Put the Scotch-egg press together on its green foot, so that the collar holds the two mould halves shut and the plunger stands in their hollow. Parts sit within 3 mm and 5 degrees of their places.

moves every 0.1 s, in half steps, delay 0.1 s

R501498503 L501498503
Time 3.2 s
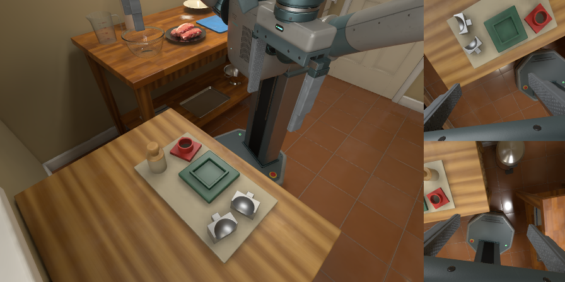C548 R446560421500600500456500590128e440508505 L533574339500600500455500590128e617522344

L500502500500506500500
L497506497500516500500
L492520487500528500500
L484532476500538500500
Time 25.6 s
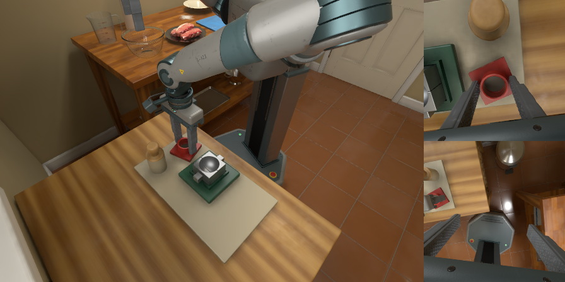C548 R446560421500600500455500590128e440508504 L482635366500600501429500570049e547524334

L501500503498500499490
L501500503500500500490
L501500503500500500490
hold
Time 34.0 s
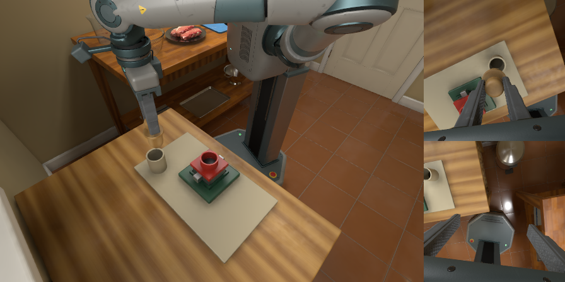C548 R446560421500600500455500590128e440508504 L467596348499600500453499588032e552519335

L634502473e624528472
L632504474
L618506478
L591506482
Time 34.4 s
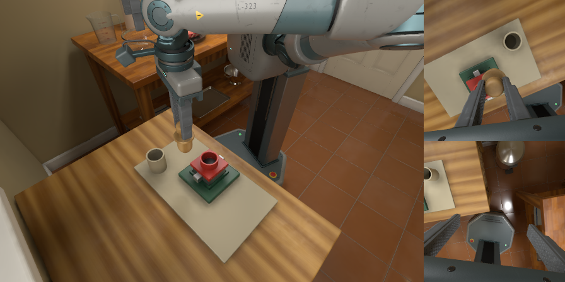C548 R446560421500600500455500590128e440508505 L488596343499600501453499588032e573524331

L564504489
L535500494
hold
hold
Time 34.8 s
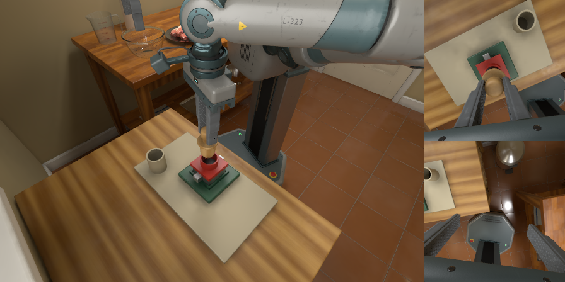C548 R446560421500600500456500590128e440508505 L501597340499600501453499588032e585530328

hold
hold
L501502503
L501506504
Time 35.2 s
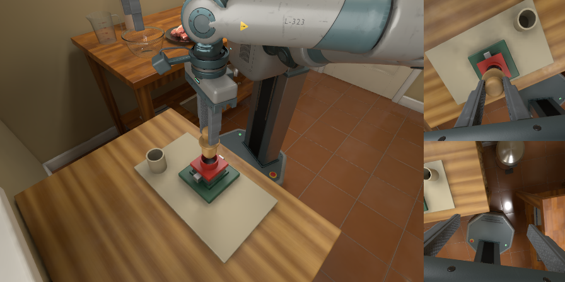C548 R446560421500600500456500590128e440508505 L501597340500600501453499588032e585530328

L501510504
L501512504
L501518503
L501524503
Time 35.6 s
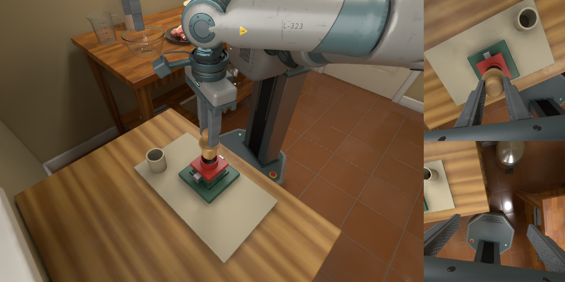C548 R446560421500600500455500590128e440508505 L501599340500600501453499588032e585530328

L501532503
L501538503
L501544503
L501546503
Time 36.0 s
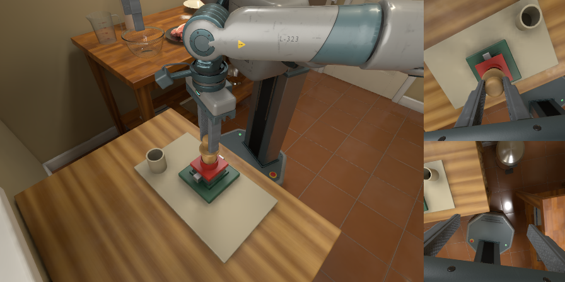C548 R446560421500600500455500590128e440508505 L501605340500600501453500588032e585532327

L501540503e495522490
L501530503
L501520503
L501512503
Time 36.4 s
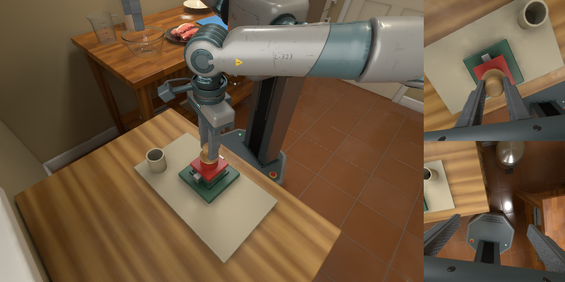C548 R446560421500600500456500590128e440508505 L501611340500600501453499588032e585535326

hold
hold
hold
L501500503500500500522
L501498503
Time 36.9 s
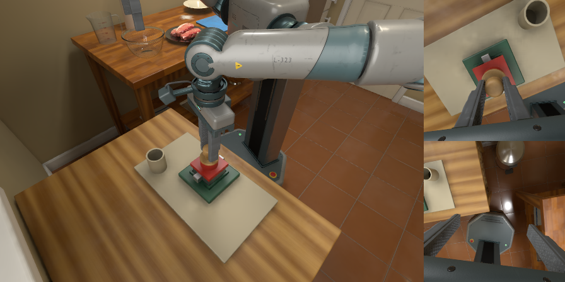C548 R446560421500600500455500590128e440508505 L501613340500600500453499588032e585536325

hold
L503494503
L506486506
L512474508
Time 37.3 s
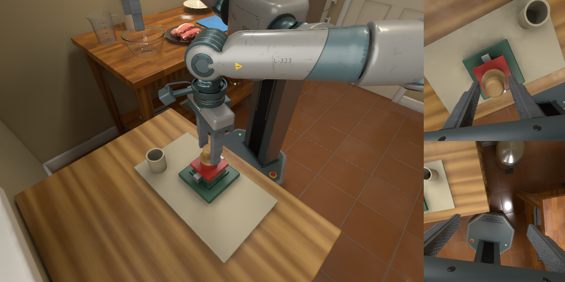C548 R446560421500600500455500590128e440508504 L501613340500600501453499588054e585536325

L521450513
L532428518
L538406520
L541396523e531478516
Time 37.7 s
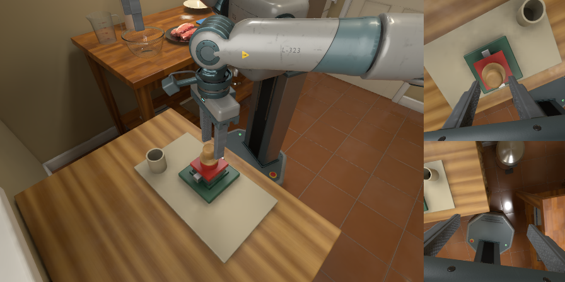C548 R446560421500600500455500590128e440508505 L504607342500600500453499588054e588535326

L534404519e521478515
L525422514e511480512
L514452509499500497500e502484507
hold
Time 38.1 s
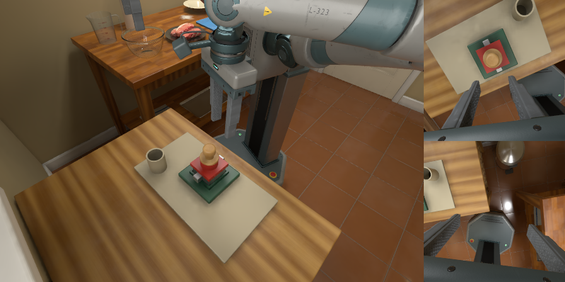C548 R446560421500600500456500590128e440508505 L509591344499600500453499588054e593532329

hold
hold
hold
hold
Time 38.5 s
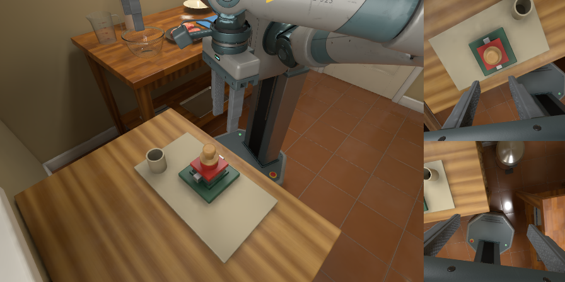C548 R446560421500600500456500590128e440508505 L510589345500600500453500588054e593531329

hold
hold
hold
hold
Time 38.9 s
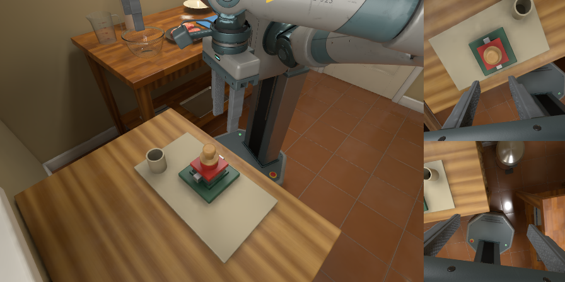C548 R446560421500600500455500590128e440508505 L510589345500600500453500588054e593531329

hold
hold
hold
hold
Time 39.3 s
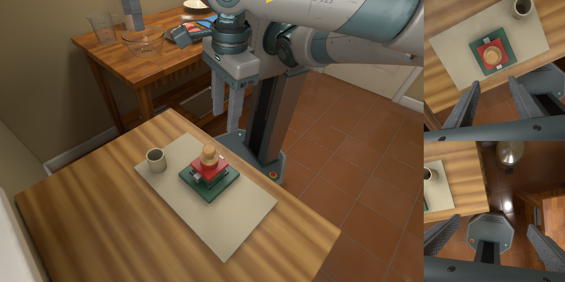C548 R446560421500600500455500590128e440508505 L510589345500600500453500588054e593531329

done
